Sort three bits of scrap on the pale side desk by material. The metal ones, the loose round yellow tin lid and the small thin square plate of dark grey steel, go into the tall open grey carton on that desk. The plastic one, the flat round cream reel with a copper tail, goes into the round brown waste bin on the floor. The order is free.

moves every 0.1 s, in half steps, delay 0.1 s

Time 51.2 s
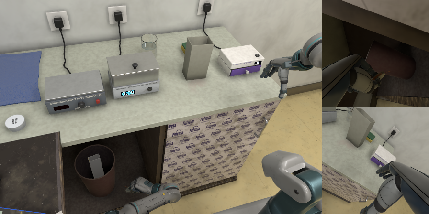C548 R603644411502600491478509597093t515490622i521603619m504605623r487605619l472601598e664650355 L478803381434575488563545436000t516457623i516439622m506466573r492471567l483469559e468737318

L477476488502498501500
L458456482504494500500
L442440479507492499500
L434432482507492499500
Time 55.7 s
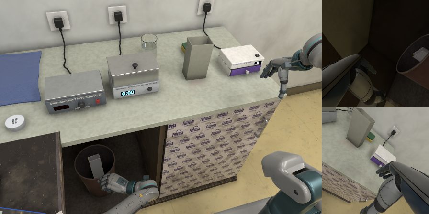C548 R603645411502600491478509597093t515490622i521603619m504605623r487605619l472601598e664650355 L450769369432574500568562461028t515485622i515420623m507463586r491469578l482468570e452714294

L502502496
hold
hold
hold
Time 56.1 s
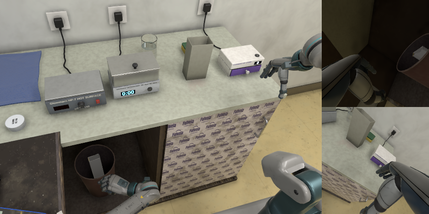C548 R603645411502600491478509597093t515490622i521603619m504605623r487605619l472601598e664650355 L450769368432573499568562461028t515485622i515420623m507463586r491469578l482468570e452714294

hold
hold
hold
hold
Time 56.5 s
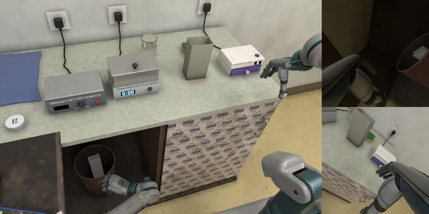C548 R603645411502600491478509597093t515490622i521603619m504605623r487605619l472601598e664650355 L450769368432573499568562461028t515485622i515420623m507463586r491469578l482468570e452714294

hold
hold
hold
hold
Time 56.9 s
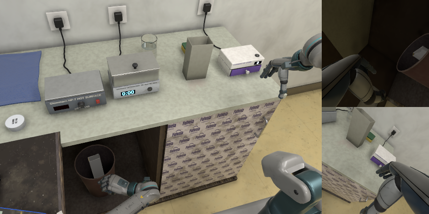C548 R603645411502600491478509597093t515490622i521603619m504605623r487605619l472601598e664650355 L450769368432573499568562461028t515485622i515420623m507463586r491469578l482468570e452714294

done
